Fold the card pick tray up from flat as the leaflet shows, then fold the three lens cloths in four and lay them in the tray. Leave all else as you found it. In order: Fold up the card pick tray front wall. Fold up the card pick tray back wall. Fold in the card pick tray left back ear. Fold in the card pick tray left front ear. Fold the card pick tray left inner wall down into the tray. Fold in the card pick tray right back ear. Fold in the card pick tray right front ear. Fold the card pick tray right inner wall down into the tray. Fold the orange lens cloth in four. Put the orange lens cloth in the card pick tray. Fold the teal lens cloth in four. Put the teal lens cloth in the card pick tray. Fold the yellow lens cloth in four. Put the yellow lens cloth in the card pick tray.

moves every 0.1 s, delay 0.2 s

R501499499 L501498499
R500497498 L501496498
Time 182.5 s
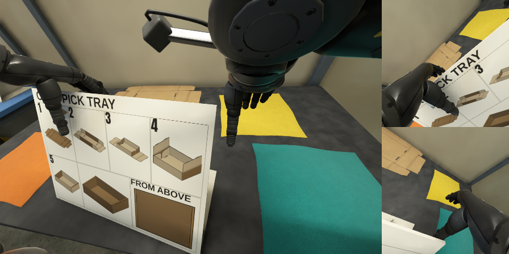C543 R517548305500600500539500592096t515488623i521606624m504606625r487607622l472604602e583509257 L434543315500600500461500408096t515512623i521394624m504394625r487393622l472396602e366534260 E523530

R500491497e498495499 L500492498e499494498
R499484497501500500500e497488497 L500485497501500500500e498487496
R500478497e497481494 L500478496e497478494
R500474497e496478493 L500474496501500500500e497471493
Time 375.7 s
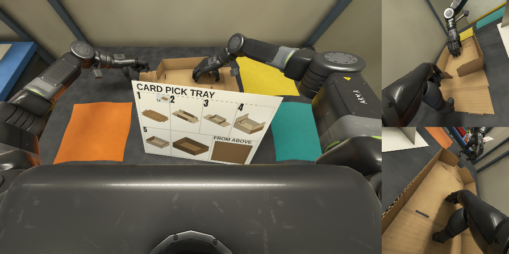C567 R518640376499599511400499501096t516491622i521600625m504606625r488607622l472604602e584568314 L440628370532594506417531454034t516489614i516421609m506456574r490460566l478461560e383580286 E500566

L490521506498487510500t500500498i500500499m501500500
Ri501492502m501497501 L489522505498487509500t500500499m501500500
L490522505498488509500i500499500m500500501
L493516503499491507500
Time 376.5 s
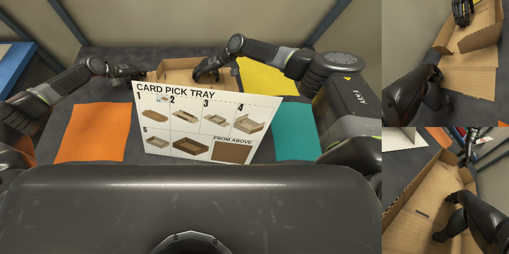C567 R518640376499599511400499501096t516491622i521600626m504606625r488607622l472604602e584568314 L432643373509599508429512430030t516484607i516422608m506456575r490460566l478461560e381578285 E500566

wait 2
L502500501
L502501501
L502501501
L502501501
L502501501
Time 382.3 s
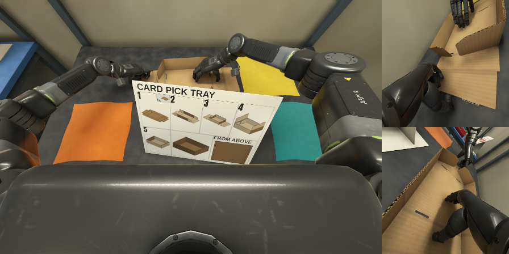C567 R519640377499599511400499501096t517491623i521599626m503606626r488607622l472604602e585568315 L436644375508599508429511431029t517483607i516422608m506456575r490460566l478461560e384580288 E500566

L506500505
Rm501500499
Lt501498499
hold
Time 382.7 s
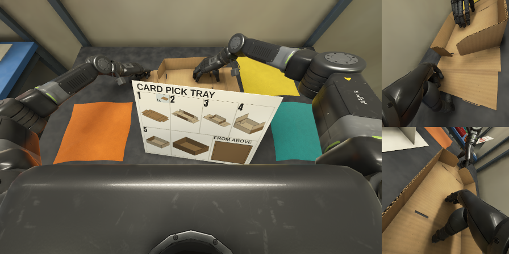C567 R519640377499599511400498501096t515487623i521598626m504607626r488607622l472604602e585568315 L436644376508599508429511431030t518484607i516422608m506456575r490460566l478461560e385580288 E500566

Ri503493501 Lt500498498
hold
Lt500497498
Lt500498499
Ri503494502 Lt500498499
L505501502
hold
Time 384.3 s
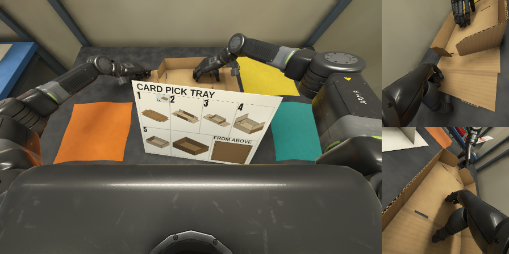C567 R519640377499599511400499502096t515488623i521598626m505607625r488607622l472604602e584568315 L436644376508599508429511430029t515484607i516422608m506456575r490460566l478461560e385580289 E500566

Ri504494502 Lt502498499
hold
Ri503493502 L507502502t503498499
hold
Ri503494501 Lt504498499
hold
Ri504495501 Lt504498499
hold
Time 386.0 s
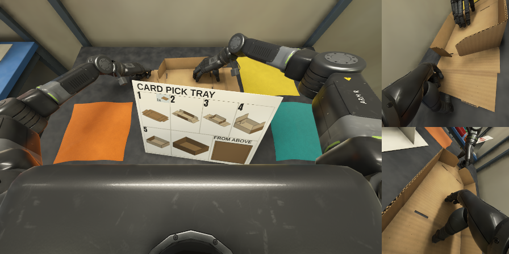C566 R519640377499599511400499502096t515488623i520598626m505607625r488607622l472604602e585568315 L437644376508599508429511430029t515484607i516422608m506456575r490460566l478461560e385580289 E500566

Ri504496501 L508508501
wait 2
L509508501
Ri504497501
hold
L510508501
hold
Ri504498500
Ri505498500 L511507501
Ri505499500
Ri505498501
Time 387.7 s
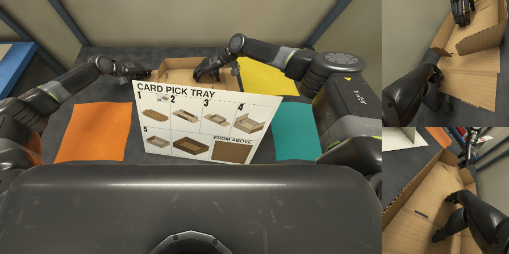C566 R519640377499599511400499502096t515488623i521598626m505607625r488607622l472604602e585568315 L437644376507599508429511430029t515484607i516422608m506456575r490460566l478461560e386580289 E500566

Ri504495502 Lt505496499
hold
Ri504497501 L509505501
L509503501
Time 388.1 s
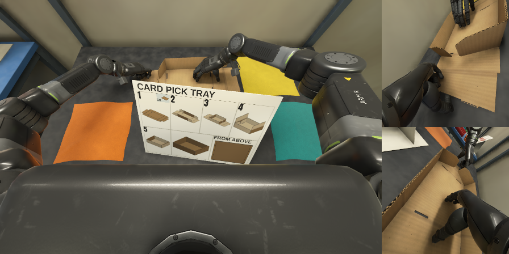C566 R519640377499599511400499502096t515488623i521598626m505607625r488607622l472604602e585568315 L437644376507599508429511430029t515484607i516422608m506456575r490460566l478461560e386580290 E500566

Ri504498500 L509502500500505498500
Ri504499500 L511501499500511498500
L511501498501515499500
L512501497501517499500
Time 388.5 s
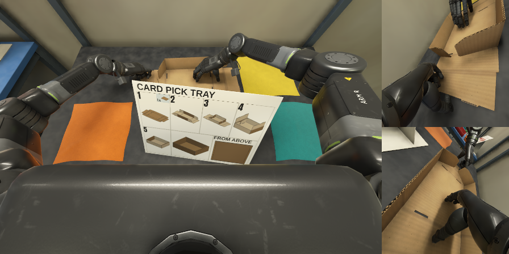C567 R519640377499599511400499502096t515488623i521598626m505607625r488607622l472604602e585568314 L437644376508599507426511433029t515484607i516422608m506456575r490460566l478461560e386580289 E500566

L511501496500518499500
L511501496500519499500
L511501495500519499500
L510501495500518499500
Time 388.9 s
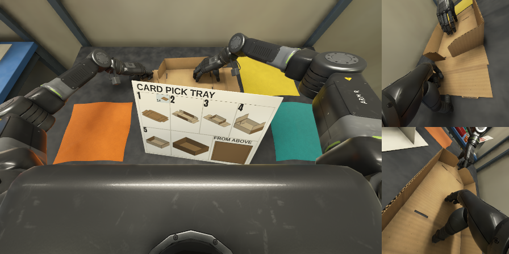C567 R519640377499599511400499502096t515488623i521598626m505607625r488607622l472604602e585568314 L438644374509599506413511452029t515484607i516422608m506456575r490460566l478461560e388582291 E500566

L510501495500518499500
R500515496i503497501 L509501494500518499500t505495498
L509501494500518499500
Ri502497501 L509501495499517499500
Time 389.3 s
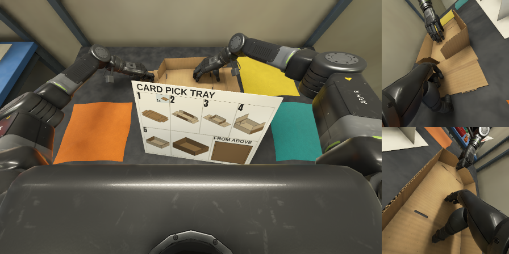C567 R519640377499599511400499501096t515488623i522598626m505607625r488607622l472604602e585568314 L439644373511599504404511474029t515484607i516422608m506456575r490460566l478461560e393583295 E500566

R500515496 L509501497499511499500
L508501498
R500514496i502499500 Lt502496498
Ri501500500 L508500498500501499500t501496498
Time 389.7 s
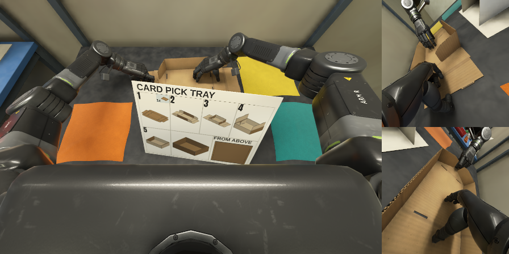C567 R519640376499599511400498501096t515488623i522597627m505607625r488607622l472604602e585568314 L439644371511599502401511492029t518483607i516422608m506456575r490460566l478461560e397582299 E500566

hold
Ri501501500
Lt500496498
Ri501502499
Lt500496498
Ri501502499 L506500499t500496498
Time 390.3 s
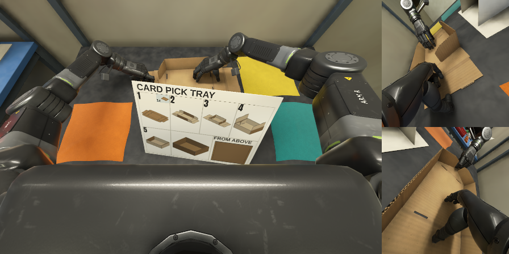C567 R519640376499599511400499501096t515488623i521597627m505607625r488607622l472604602e585567314 L440644371511599502401511492029t517483607i516422608m506456575r490460566l478461560e397582299 E500566

Ri501500500 L502500500
Ri501499501 L499499500t500497498
R500514497i501498501 L498499500t499497498
R500505497 L498497500t499498498
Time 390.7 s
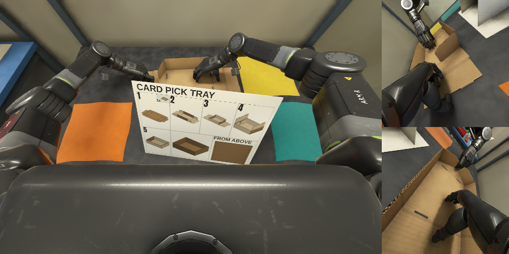C567 R519640376499599511400499501096t515488623i521598626m505607625r488607622l472604602e584567314 L439644371512599501401512492028t517482607i516422608m506456575r490460566l478461560e397582299 E500566

R500485497i502499500 L496495500t499499499
R498470499499503495500 L495492501501499499500t499501499
R494462505497509496500i501502500 L495493502504498496500t499503501
R492469507494514497500i499507498e491475508 L497494503507496493500t500503501
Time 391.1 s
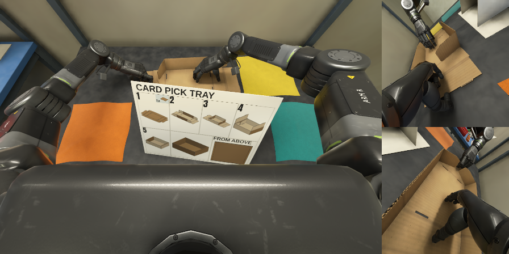C567 R519637375502600510400502501096t515488623i522597626m505607625r488607622l472604602e585566313 L437643370512599501401512493025t516480605i516422608m506456575r490460566l478461560e397582297 E500566

R490473510493517498500i499507498 L498497505508496492500t500503501
R490479511494518499500t500505501i499495499m499494500r500495500l500497502 L498497507508496492500
R490488511495519501500t500510501i499487500m499489500r500489500l500492504 L499497508508496493500
R490496511497520503500t500512501i500486500m500487500r500489500l500491505 L498497507508495492500
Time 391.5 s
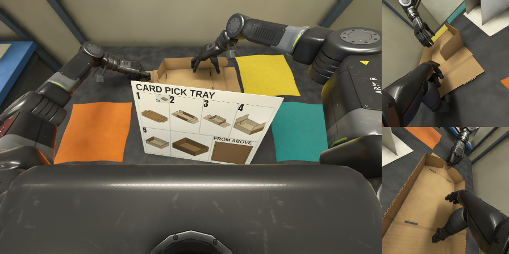C567 R516625378506600502402505519096t515488623i521604625m505607625r488607622l472604602e583556316 L437641373520597510403521490028t516483607i516422608m506456575r490460566l478461560e394583295 E500566

R490499511498520503500t500513500i500494500m500487500r500489500l500492504 L499497506508496492500
R490499511498521503500t500512500i500493500m500488500r500489500l500494503 L499497506508496492500
R489499511498520503500t500510500i500492500m500497500r500490500l500492502e488492504 L499497507508496493500
R490499511498520503500t500502500i500497500m500499500r500500499l500498501 L498498506508496493500
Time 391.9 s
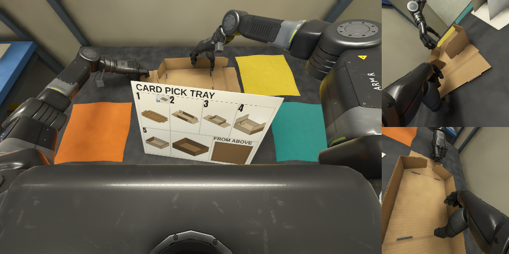C567 R511623382503600495410505544072t515503624i521589625m504591625r488593622l472594607e580554317 L436640376529593522406533487029t516483607i516422608m506456575r490460566l478461560e393586291 E500566

R490498512498520503500t500504500i500497500m500498500r500498500l500497501 L499498506508496492500
R490499511498521503500t500501500i500501500m500496500r500498500l500498500 L499498506508496492500
R490498511498521503500t500501500 L500497507508495492500
R490499511498520503500 L499498505507496494500
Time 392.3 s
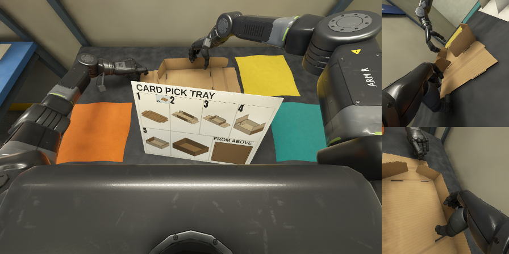C567 R507624387497600492425503566060t515509624i521583625m504587625r488587622l472589609e576551319 L436639380537587533411543486029t516483607i516422608m506456575r490460566l478461560e394590289 E500566

R490499511498520503500 L500501502
R490499511498520503500
R490499511498521503500
R491499511498521503500e481499503
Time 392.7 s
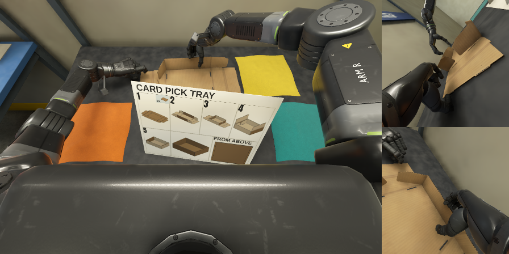C567 R503623392491599491445503584059t515510624i521584625m504584625r488585622l472587609e570548320 L435639382541581541415550486029t516483607i516422608m506456575r490460566l478461560e395593288 E500566

R490499511498521503500e482504502 L501500500
R492502509498519503500t500505500i500494500m500495500r500495500l500494500e484508502
R494507505499517503500m500490500r500490500e488510501
R498511503500515503500m500495500r500495500l500495500e493510500
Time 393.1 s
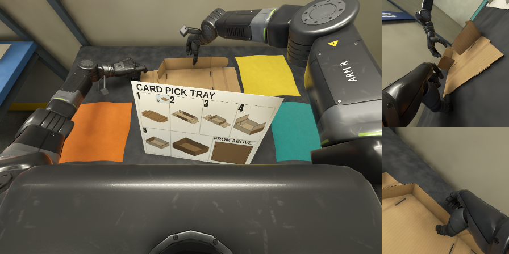C567 R498623396485598491470504595059t515510624i521584625m504584625r488585622l472587609e563547321 L435639382541582541415550486029t516483607i516422608m506456575r490460566l478461560e395593288 E500566

R498514501500513503500t500504500i500495500m500495500r500495500l500495500e493511500
R499514501500511502500t500508500i500495500m500495500r500495500l500494500e493512500
R500515500t500509500l500494500e494512499 L501500499
R501515499t500504500i500496500m500495500r500494500l500494500 Lt501501500
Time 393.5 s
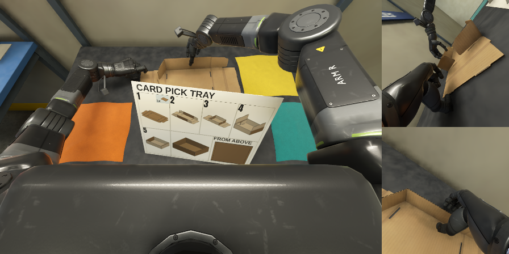C567 R497628398479598493489504599045t515516624i521576625m504576625r488577622l472579609e559550322 L435639382541582541415550486029t516483607i516422608m506456575r490460566l478461560e395593288 E500566

R502515499t500504500i500496500m500496500
R501514498i500496500
Rt500508499
Rt500501500i500500501
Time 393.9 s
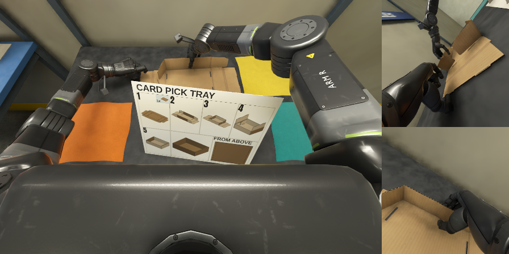C567 R497634398479598494492504600033t515523624i521571625m504570625r488570622l472572609e557555321 L435639382541582541415550486029t516483607i516422608m506456575r490460566l478461560e395593288 E500566

R501499499i500500501
hold
hold
hold
R502499499
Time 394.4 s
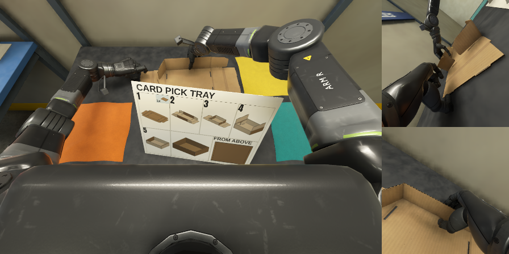C567 R497636398479598494492504600029t515525624i521570626m504569625r488570622l472572609e557556321 L435639382541582541414550486029t516484607i516422608m506456575r490460566l478461560e395593288 E500566

hold
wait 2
R501497500t500502500i500496499m500498500r500497500l500497500
R501496500t500505500i500493499m500495500r500494500l500495500
R501495501l500495500
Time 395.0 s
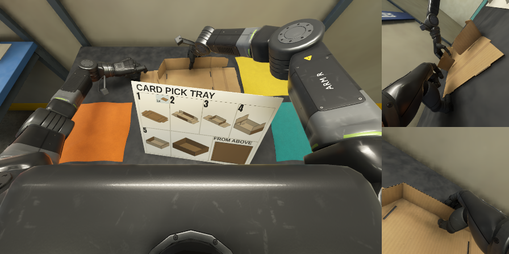C567 R497636398479598494492504600029t515525624i521569626m504569625r488570622l472571609e557556321 L435639382541582541414550486029t516484607i516422608m506456575r490460566l478461560e395593288 E500566

R501496500t500505500i500496500m500495500r500494500l501495500
Rt500504500i500496500m500495500r500494500l501495500
Rt499504500i500496500m500495500r500494500l500495500
Rt499504500i500496500m500495500r500494500l500495500 Lt500501500
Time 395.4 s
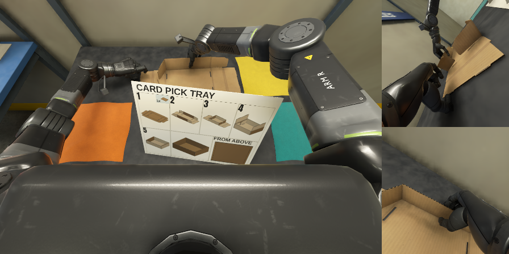C567 R497635398479598494492504600017t516530624i521563625m504563625r488562622l472565609e557556321 L435639382541582541414550486029t516484607i516422608m506456575r490460566l478461560e395593288 E500566

Rt500504500i500496500m500495500r500494500l500495500
Rt500505500i500496500m500495500r500494500l500495500
Rt500505500i500496500m500495500r500495499l500495500
Rt500505500i500496500m500495500l500495500
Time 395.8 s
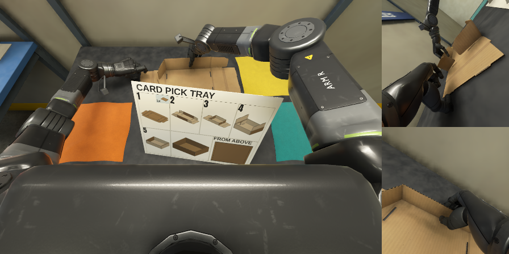C567 R497634398479598494492504600007t515535624i521557625m504557625r488555622l472559609e557556321 L435639382541582541414550486029t516484607i516422608m506456575r490460566l478461560e395593288 E500566

Rt500501500i500495500m500496500r500499499
Rt501506498i500498499m500499499r500499499l500496500
Rt502520492i499492496m500496497r500497499
Rt504532485i499487493m501493496r501497499
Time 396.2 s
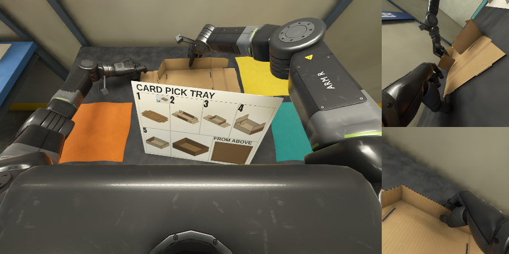C567 R497634399479598494492504600001t515537625i521553626m504552626r487552622l472553609e557556321 L435639382541582541415550486029t516484607i516422608m506456575r490460566l478461560e395593288 E500566

Rt504534482i499484492m501491495r501496498l501498499
Rt504532483i499482492r501496498l501498499
R500496499m500490495
R501491498i497482491
